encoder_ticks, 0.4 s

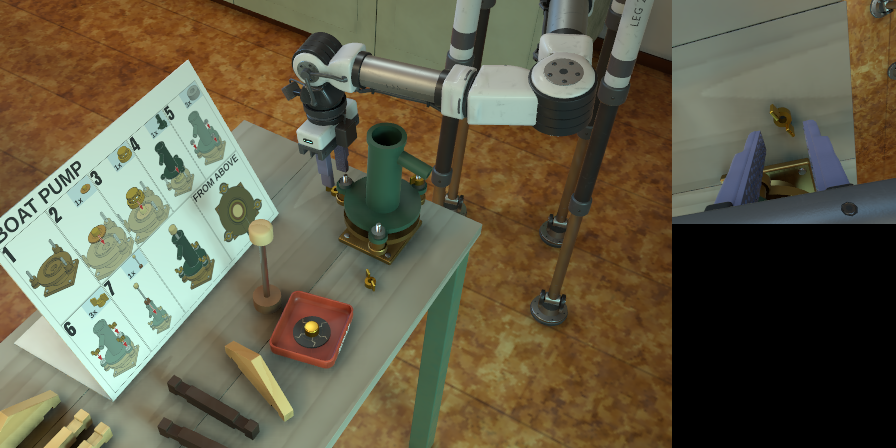R joints -12 84 97 110 99 93 7, 583 -291 809, 3 13 -99, -96 28 0, 34. Torso joints 624. Camera 1557 1 1787, -65 -19 -74, -29 96 0
1912,3004,3150,3304,3172,3110,2129,34,624

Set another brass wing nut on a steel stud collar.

1908,2997,3158,3305,3184,3100,2128,34,624
